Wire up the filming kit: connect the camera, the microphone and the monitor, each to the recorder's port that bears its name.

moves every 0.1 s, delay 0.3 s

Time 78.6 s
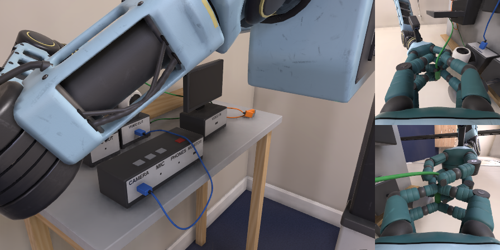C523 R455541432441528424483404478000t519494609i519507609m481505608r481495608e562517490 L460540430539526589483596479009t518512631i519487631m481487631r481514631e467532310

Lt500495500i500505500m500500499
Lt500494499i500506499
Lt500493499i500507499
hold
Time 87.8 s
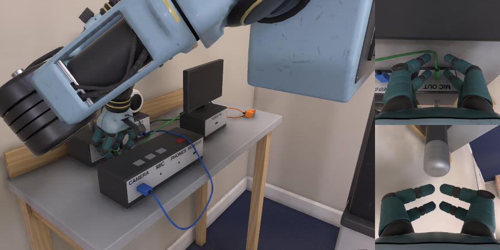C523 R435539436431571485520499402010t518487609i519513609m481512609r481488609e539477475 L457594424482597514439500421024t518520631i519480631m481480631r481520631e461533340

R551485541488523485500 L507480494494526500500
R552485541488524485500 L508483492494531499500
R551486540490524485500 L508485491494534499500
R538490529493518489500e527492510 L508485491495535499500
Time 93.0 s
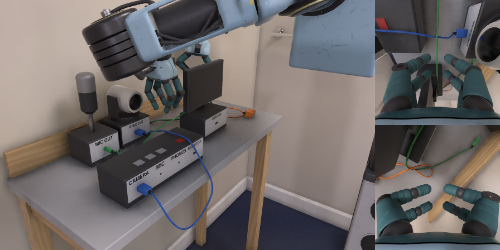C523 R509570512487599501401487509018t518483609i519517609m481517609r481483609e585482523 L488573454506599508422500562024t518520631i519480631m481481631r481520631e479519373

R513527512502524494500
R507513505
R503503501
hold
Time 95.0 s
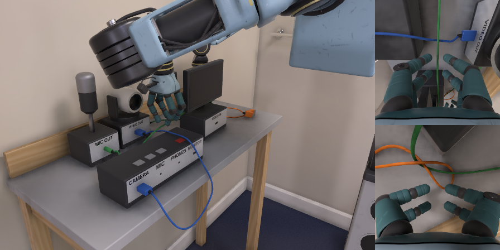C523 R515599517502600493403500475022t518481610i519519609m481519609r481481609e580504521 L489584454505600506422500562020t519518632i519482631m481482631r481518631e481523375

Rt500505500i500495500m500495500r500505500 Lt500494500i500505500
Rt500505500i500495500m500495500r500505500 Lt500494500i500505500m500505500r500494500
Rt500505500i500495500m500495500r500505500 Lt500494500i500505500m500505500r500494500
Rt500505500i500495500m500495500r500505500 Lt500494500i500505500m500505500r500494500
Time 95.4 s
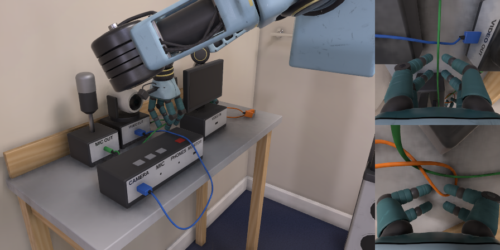C523 R515605517502600493403500475016t518484610i519516609m481516609r481484609e579508519 L489586454505600506422500562013t519514632i519485631m481485631r481514631e481524375

Rt500505500i500495500m500495500r500505500 Lt500494500i500505500m500505500r500494500
Rt500505500i500495500m500495500r500505500 Lt500493499i500506500m500505500r500494500
Rt500504500i500495500m500495500r500505500 Li500507499m500506499r500493499
Rt500502498i500497498m500497498r500502498 Lt500497498i500503499m500507499r500493499
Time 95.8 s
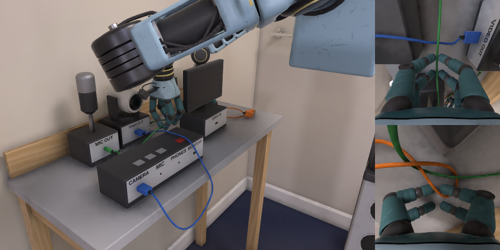C523 R515605517502600493403500475005t518490610i519511609m481511609r481489609e579508519 L489586454505600506422500562002t519508632i519490631m481490631r481508631e481524375

Rt500506495i500491493m500491493r500509493 Lt500495498i500505498m500504499r500496498
Rt500511491i500484486m500485486r500515486 Lt500484492i500521490m500520490r500480489
Rt500513488i500481482m500482482r500519482 Lt500475485i500534478m500534478r500466476
Lt500468478i500543466m500542466r500458464
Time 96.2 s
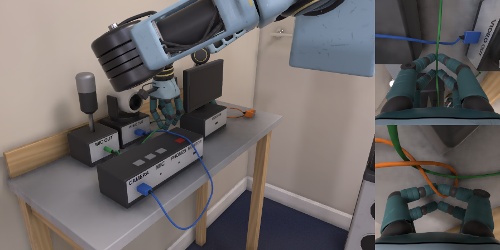C523 R515605517502600493403500475000t518494610i519507610m481507610r481493609e579508519 L489586454505600506422500562000t519506633i519490633m481490633r481507633e481524375

Rt500512489
Rr500517484 L501499499m500540467
R501495500 L501494499
R502491501501501500500 L501489499
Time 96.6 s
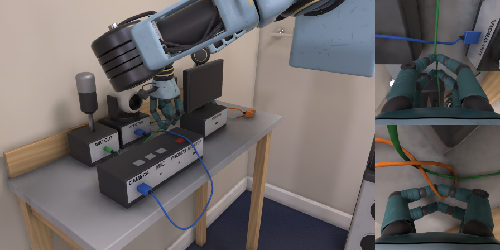C523 R515605517502600493403500475000t518496608i519505608m481505608r481496607e579508519 L489586454505600506422500562000t518504632i519492632m481492632r481506632e481524375

R504489504501504500500 L501485499
R507491507501508500500e503492504 L501484499t501471479
R510494512501512499500 L500485498
R513497516502515499500 L498487496
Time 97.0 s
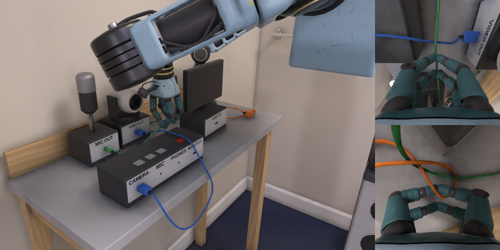C523 R515603517502600493403500476000t518496608i519505608m481505608r481496607e579507520 L489585454505600506422500562000t518504632i519492632m481493632r481505632e481524374

R514499519503517499500 L496489492500499500500
R515499520503518499500 L495491490t500472481
R515499520503519499500 L494492488500498499500
R515499519503519499500 L493493487
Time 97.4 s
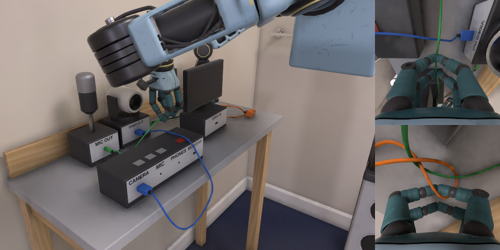C523 R518601521502600495401501488000t518496608i519505608m481505608r481496607e582504522 L489580454505600506422500562000t518502631i519493632m481493631r481505632e480522374

R514499519503519499500 L492494486501498499500
R514499520503518499500 L493494486
R515499520503518500500e507497504 L493494486
R515499519503518500500 L493494486500499500500
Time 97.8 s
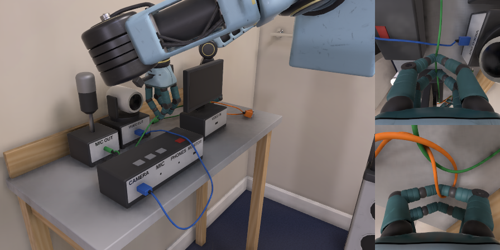C523 R523601528502600498401502511000t518496608i519505608m481505608r481496607e586503524 L487577450506600507421500561000t518502631i519493632m481493631r481505632e479520370

R515499519503519500500 L493493487500498500500
R515499520503519500500e511503503 L493493487
R515499520503518500500e513505503
R515499518503517500500 L498498495
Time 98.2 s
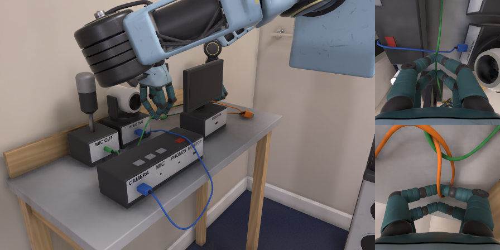C523 R528601536502600501406502533000t518496608i519505608m481505608r481496607e589502526 L484575445506600508420500560000t518502631i519493632m481493631r481505632e479519364

R510500513502512500500
hold
R502499501
hold
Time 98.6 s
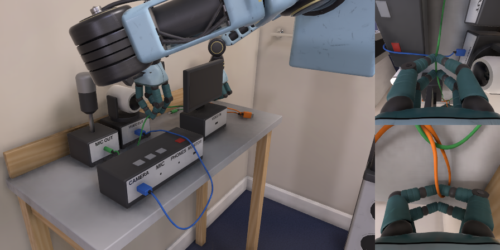C523 R533601543503600504416500554000t518496608i519505608m481505608r481496607e593503527 L482573442506600508419500558000t518502631i519493632m481493631r481505632e479518361

hold
hold
L497498494501499500500
L493497489
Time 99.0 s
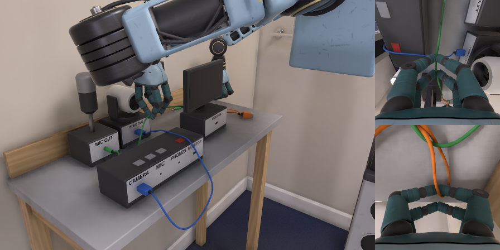C523 R534601545503600504419500558000t518496608i519505608m481505608r481496607e594503527 L482573442506600508419500558000t518502631i519493632m481493631r481505632e479518361

L489496485500498500500
L489496484
L488495484
L489495485500499500500
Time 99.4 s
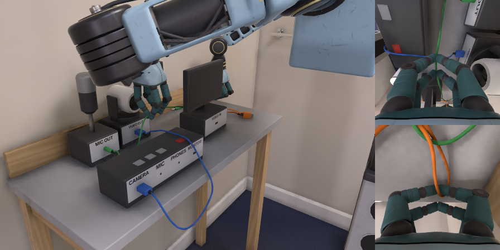C523 R534601545503600504419500558000t518496608i519505608m481505608r481496607e594503527 L481573441506599509418500558000t518502631i519493632m481493631r481505632e479517359

L489495485500498500500
L489496484500498500500
L489496484500498500500
L488496484
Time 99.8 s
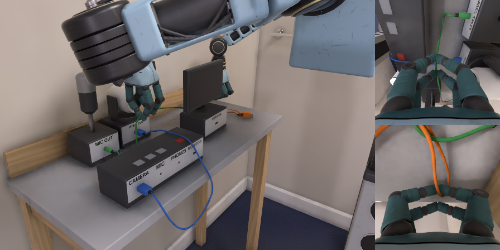C523 R534601545503600504419500558000t518496608i519505608m481505608r481496607e594503527 L476571435506599508418500557000t518502631i519493632m481493631r481505632e479516354

L488496484500498500500
L489496485
L489496485500498500500
L490496485
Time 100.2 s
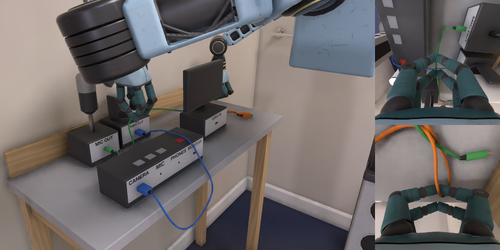C523 R534601545503600504419500558000t518496608i519505608m481505608r481496607e594503527 L472570430506599509416500555000t518502631i519493632m481493631r481505632e480514349

L493497489
hold
hold
hold
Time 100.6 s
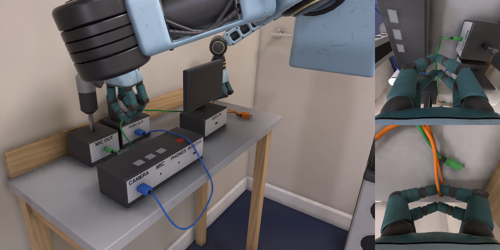C523 R534601545503600504419500558000t518496608i519505608m481505608r481496607e594503527 L468569425506599509415500553000t518502631i519493632m481493631r481505632e481512345

hold
hold
hold
hold
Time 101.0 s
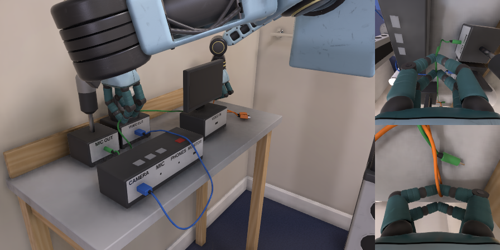C523 R534601545503600504419500558000t518496608i519505608m481505608r481496607e594503527 L467568423506599509415500553000t518502631i519493632m481493631r481505632e481512344

L498499496500499500500
L495499493
L493499490500498500500
L492499489500498500500
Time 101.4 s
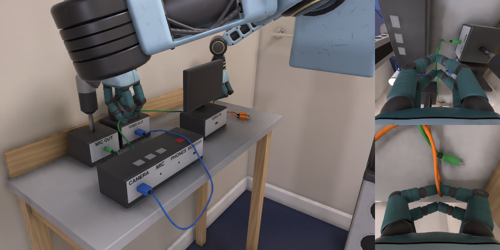C523 R534601545503600504419500558000t518496608i519505608m481505608r481496607e594503527 L467568424506599509415500553000t518502631i519493632m481493631r481505632e481512344

L492499489500498500500
L493500489500498500500
L493500490500498500500
L492499489500498501500
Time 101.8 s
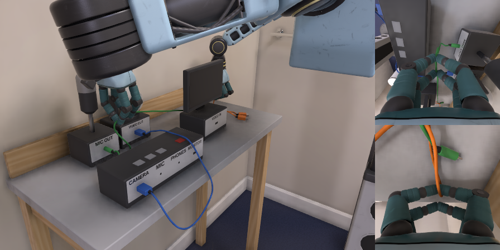C523 R534601545503600504419500558000t518496608i519505608m481505608r481496607e594503527 L465568421506599509414500551000t518502631i519493632m481493631r481505632e481511342

L492499489500498501500
L493499489500498500500
L493500489500498500500
L493500490
